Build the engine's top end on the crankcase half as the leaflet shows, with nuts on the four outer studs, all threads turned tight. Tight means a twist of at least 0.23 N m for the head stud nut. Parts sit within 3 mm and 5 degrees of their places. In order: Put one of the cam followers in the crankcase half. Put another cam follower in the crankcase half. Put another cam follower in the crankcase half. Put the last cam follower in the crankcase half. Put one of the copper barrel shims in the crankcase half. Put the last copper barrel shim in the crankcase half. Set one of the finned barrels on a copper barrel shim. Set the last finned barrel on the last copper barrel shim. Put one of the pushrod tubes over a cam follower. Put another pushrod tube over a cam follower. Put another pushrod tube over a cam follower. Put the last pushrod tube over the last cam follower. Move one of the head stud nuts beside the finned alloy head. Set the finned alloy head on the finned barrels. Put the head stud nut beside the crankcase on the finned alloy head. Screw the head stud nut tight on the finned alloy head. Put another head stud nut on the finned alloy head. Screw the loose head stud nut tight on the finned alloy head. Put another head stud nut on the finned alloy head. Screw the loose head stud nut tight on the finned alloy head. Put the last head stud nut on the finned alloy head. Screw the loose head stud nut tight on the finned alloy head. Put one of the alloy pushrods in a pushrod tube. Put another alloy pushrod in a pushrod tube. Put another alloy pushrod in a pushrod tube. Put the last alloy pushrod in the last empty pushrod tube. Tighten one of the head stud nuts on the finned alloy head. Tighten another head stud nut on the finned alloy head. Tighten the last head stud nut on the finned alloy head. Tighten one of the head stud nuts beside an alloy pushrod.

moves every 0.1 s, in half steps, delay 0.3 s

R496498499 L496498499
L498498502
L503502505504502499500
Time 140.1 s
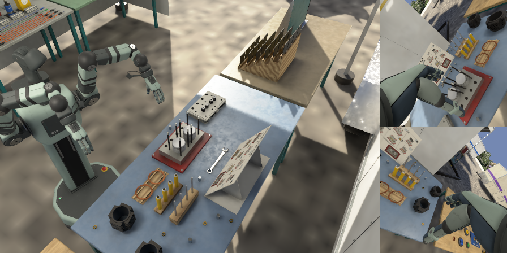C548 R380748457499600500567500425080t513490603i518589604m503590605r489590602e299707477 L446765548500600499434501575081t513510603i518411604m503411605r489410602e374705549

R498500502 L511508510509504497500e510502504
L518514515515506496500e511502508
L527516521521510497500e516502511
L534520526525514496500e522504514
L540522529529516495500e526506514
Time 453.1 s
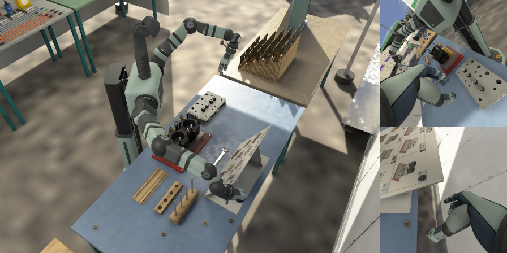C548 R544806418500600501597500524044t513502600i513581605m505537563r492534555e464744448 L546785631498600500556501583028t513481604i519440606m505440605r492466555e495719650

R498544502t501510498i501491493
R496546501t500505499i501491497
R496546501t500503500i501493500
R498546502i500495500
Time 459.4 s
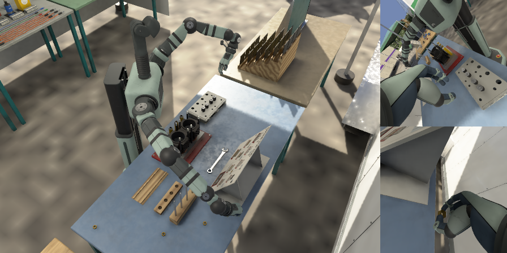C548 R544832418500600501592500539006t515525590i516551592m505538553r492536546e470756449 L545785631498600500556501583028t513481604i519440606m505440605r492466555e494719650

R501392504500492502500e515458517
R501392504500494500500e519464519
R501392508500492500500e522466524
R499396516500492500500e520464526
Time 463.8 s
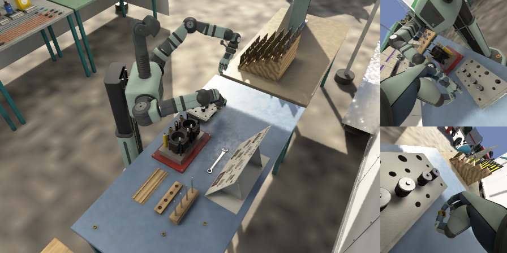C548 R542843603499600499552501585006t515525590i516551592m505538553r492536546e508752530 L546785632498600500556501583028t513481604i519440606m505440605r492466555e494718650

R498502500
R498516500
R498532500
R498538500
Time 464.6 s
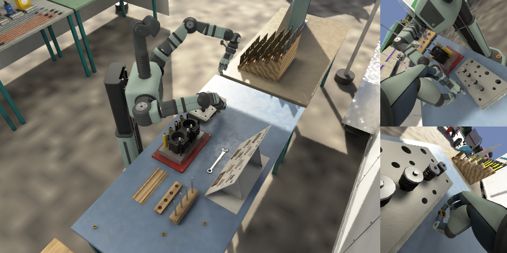C548 R542850603499600500552500586006t515525590i516551592m505538553r492536546e508759531 L546785631498600500556501583028t513481604i519440606m505440605r492466555e494718650

Rt500499500i500501500e499508504
hold
Rt500498500i500501500
hold
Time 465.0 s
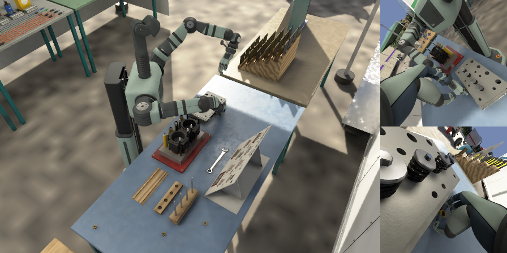C548 R542856603500600500552500585006t515525590i515551592m505538553r492536546e509763531 L545785631498600500556501583028t513481604i519440606m505440605r492466555e494719650

R498498498t500496501i500503500
Rt500496500i500504500
Rt500498500i500504500m500499502r500499502
Ri499503500m500499506r500499504
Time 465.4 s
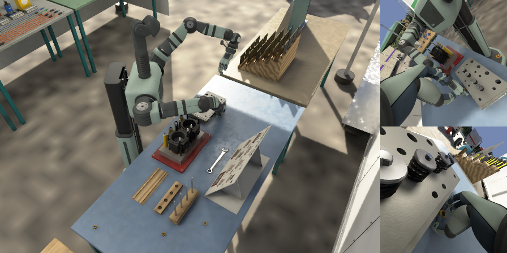C548 R542856603500600500552500585009t515523590i515553592m505538553r492536546e509763531 L546785631498600500556501583028t513481604i519440606m505440605r492466555e494718650

R498496498t500501500m500498506r500499504
R498480498m500499506r500499505
R498462500m500500504r500499505
R498458500m500501503
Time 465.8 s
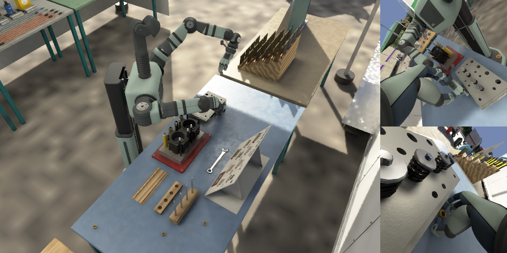C548 R542855603500600500552500585014t514520590i515557592m505537556r492535549e509763531 L546785631498600500556501583028t513481604i519440606m505440605r492466555e494718650

R498464498
R498478498r500500501
hold
hold
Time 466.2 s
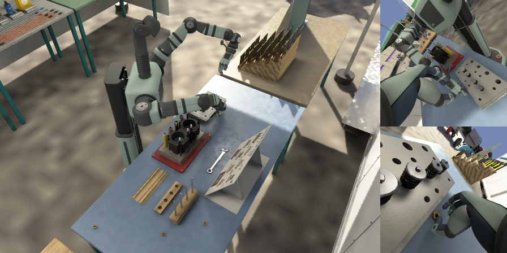C548 R542848603500600500552500585013t514521590i514558592m505536562r492534554e509756530 L545785631498600500556501583028t513481604i519440606m505440605r492466555e494718650

hold
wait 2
R497500495
R497500493
R497500495
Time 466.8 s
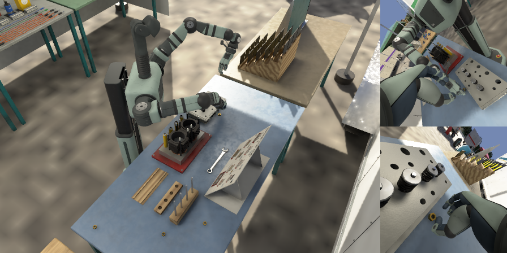C548 R542847603500600500552500585013t514521590i514558592m505537562r492534555e509756530 L546785631498600500556501583028t513481604i519440606m505440605r492466555e494718650

hold
hold
R498482498500504502500 L494502501502492498500
R497468495497510504500 L493504503504482499500
R495472491497520506500 L491506507506472499500
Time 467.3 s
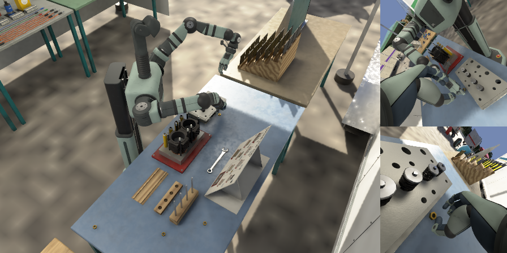C548 R542847603500600500552500585013t514521590i514558592m505537562r492534555e509756530 L546785631498600500556501583028t513481604i519440606m505440605r492466555e494718650

R494482487497530508500 L488508508509466497500
R494486487494534509500 L488508508509464497500
R494488487494534509500 L491508507509464497500
R492488487494534509500 L491510507509464497500
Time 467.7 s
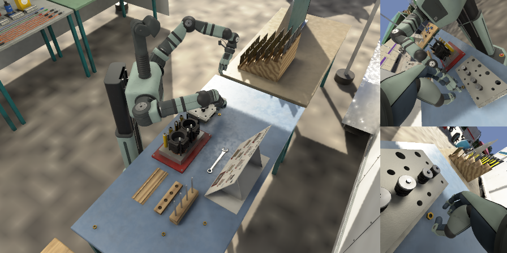C548 R541842602496600498561504579013t514521590i514558592m505537562r492534555e508751529 L545786633499600504541497591028t513481604i519440606m505440605r492466555e490719658

R492488485494534511500 L491510507507466497500
R494486485494534511500 L491508507507466497500
R494486487494534509500 L491508507508464499500
R492488487494534509500 L490510509508464499500
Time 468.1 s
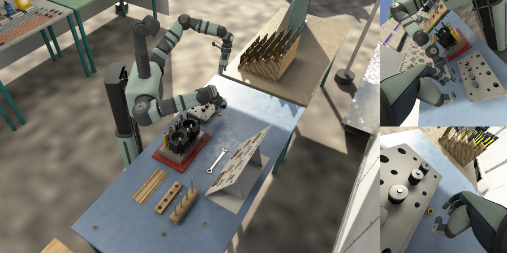C548 R540840599488599496579512560013t514521590i514558592m505537562r492534555e507749532 L543789635499600510515491598028t513481604i519440606m505440605r492466555e484723668

R492490485494536509500 L490510509508464501500
R494488485494536509500 L491508507508464503500
R494488485494534511500 L491508507508466503500
R492488485494534511500 L491510507508466503500
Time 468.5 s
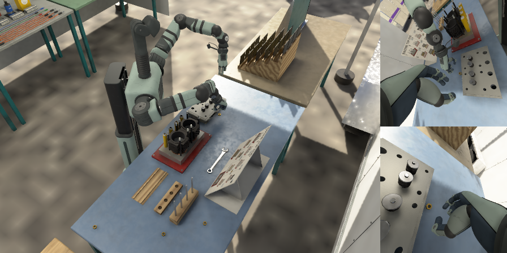C548 R539837596479598496591521536013t514521590i514558592m505537562r492534555e506747535 L541791637497599515487485598028t513481604i519440606m505440605r492466555e479726674

R492488485494534509500 L492510509508464503500
R492488485496534510500 L493508507510464502500
R492488485498534510500e499508506 L493510507510466504500
R493488483502534511500e503508496 L493510505508466503500
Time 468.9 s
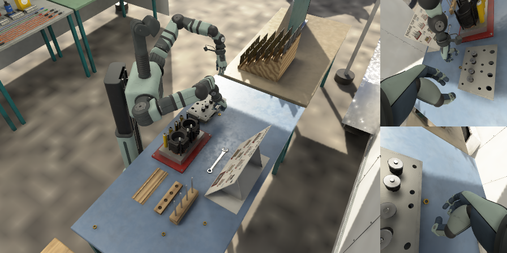C548 R538835593471596499595529509013t514521590i514558592m505537562r492534555e505747538 L540794640489598518462479590028t513481604i519440606m505440605r492466555e476727677

R493490483505534509500e506510491 L493512505508464503500
R493490483507534509500e506508487 L493512503505464505500
R493488483507534509500e505502485 L495512503501466506500
R493488483507534509500e502492490 L497512504498466510500
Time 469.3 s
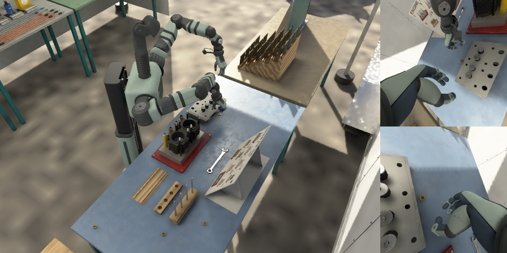C548 R536832590464593508592537484013t514521590i514558592m505537562r492534555e506748537 L539796642481596520439473575028t513481604i519440606m505440605r492466555e475728678

R493488483507534509500e500486486 L497514504498466510500
R493488483507534509500e502492486 L498514502498466510500
R491488482507536509500e501488482 L498514500496464510500
R491490482507536509500e503494484 L500514500496464510500
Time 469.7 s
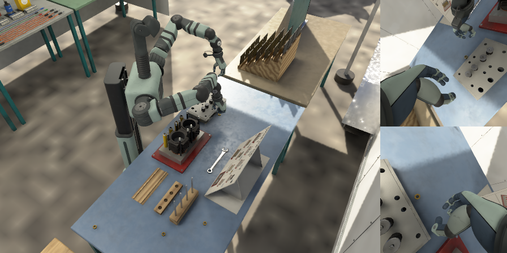C548 R535830587462590522582544463013t514521590i514558592m505537562r492534555e506746533 L538799643470594514424468556028t513481604i519440606m505440605r492466555e476729678

R491490482507534509500e504498478 L500516502496466510500
R492494485509534510500e503494482 L500516502496466510500
R492494487509534510500e503496484 L498516500496466510500
R492496487507534509500 L498514500496466510500
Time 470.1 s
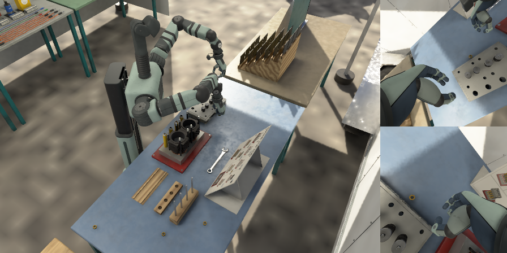C548 R534828584464585537565552445013t514521590i514558592m505537562r492534555e507745528 L538803643461592502414462534028t513481604i519440606m505440605r492466555e477731678

R492500487507534509500 L498514502498464510500
R492502488509534510500 L498516502498464510500
R492502488509534508500 L498516500496466510500
R491504490509534506500 L498516500496466510500
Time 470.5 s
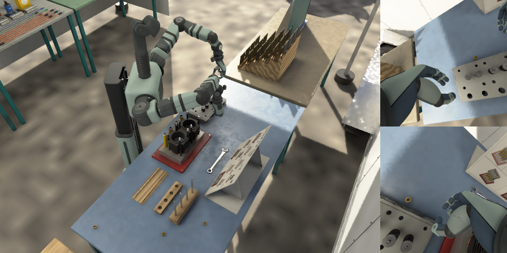C548 R533827582470581551545559433013t514521590i514558592m505537562r492534555e508745523 L538807643455588488411456512028t513481604i519440606m505440605r492466555e479733678

R493506491510534502500 L496516501496466510500
R493508493512534502500 L496516501496466510500
R493510493512534502500 L498514502498464510500
R493512495512534502500 L498514502498464510500
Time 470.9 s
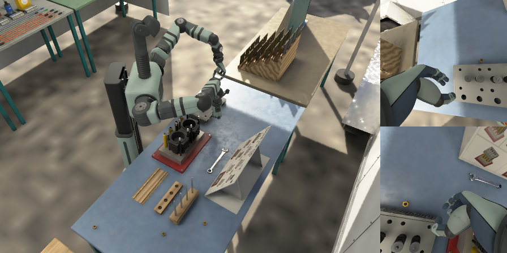C548 R532827581481575563523566428013t514521590i514558592m505537562r492534555e509749516 L538810643453584473415449489028t513481604i519440606m505440605r492466555e480735678

R495512495510532502500 L496516499496466510500
R494510497508524501500 L496516499496466510500
R496506497506518501500 L496516501496466510500
R496504497 L496516501496466510500
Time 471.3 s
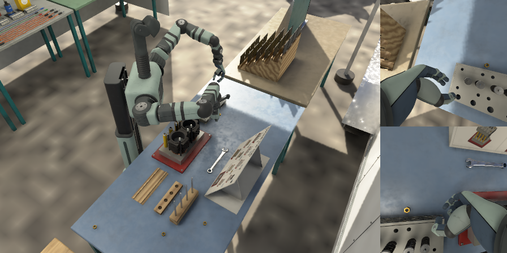C548 R531830580498569572503572431013t514521590i514558592m505537562r492534555e510753509 L538814643456580458425442468028t513481604i519440606m505440605r492466555e482737678

L496514499498466510500
L496514499498464510500
L498514500496464510500
L496516501496466510500
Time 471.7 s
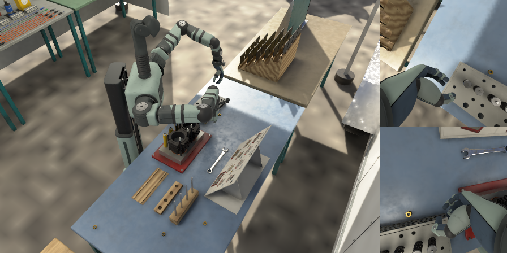C548 R531831580506567574495574433013t514521590i514558592m505537562r492534555e510755508 L538818643463575445440436452028t513481604i519440606m505440605r492466555e482739679

L496516501496466510500
L496516499496466510500
L494516499496466510500
L494514499498466510500
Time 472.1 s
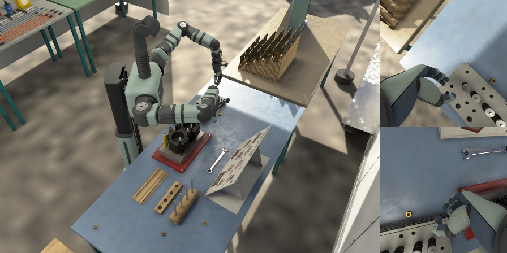C548 R531831580505567574496574433013t514521590i514558592m505537562r492534555e510755508 L538821643473571435460430440028t513481604i519440606m505440605r492466555e483741679

L494514499499468508500
L496510497497474506500
L496506497497482506500
L498502500
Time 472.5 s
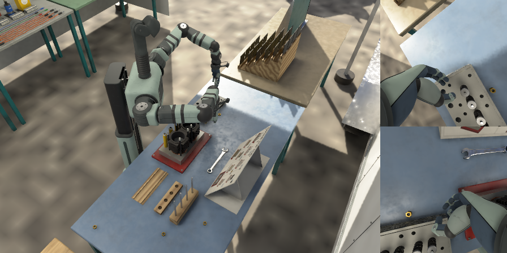C548 R531831580505567574496574433013t514521590i514558592m505537562r492534555e510755508 L538825643486568428483426434028t513481604i519440606m505440605r492466555e483744680

hold
hold
L496498497
hold
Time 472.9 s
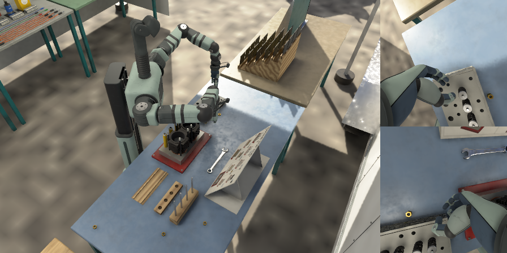C548 R531831580505567574496574433013t514521590i514558592m505537562r492534555e510755508 L538827643493566425493425434028t513481604i519440606m505440605r492466555e483745680

Lt500503501i500496501m500499500r500500501
Lt500512502i500486501m500491501r500502511
Lt500522501i499478500m499481501r499492533
Lt500523499i498478498m498479501r498461545
Lt500519497i498486498m498480499r498446535
Li499491498m499487498r499453514
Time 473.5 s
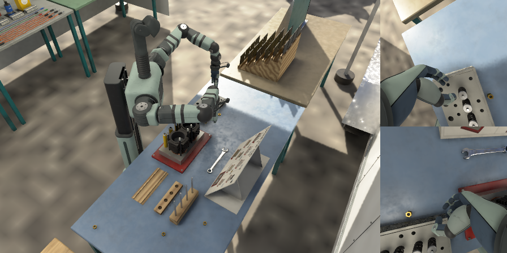C548 R531831580505567574496574433013t514521590i514558592m505537562r492534555e510755508 L538827643492566425492425434042t513488606i519432607m505435606r492468562e483745680

Lr500478500
Lr500490498
Lm500499500
hold
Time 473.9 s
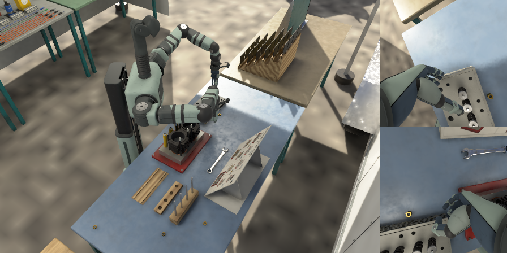C548 R531831580505567574496574433013t514521590i514558592m505537562r492534555e510755508 L538827643492566425492425434081t513509603i518412604m503412605r490416603e483745680

Rt500497505i499505506m500500506r500500502
Rt500488512i500515512m499507523r500497514
Rt500478514i501526512m498528539r498514538
Rt501475508i504522506m498547535r497541545
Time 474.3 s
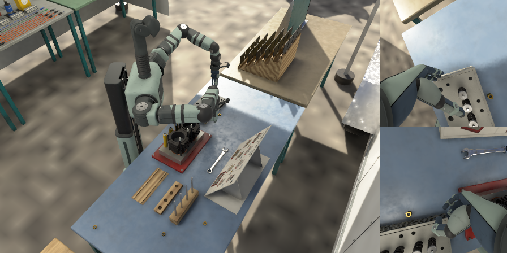C548 R531831580505567574496574433014t514521591i514559594m505537563r492534555e510755508 L538827643492566425492425434081t513511603i518411604m503410605r490410602e483745680

Rt499480501i503514500m499542520r497554531
Rt498489498i503506498m500526505r500539511
Rm500513500r501519500
Rr501510498
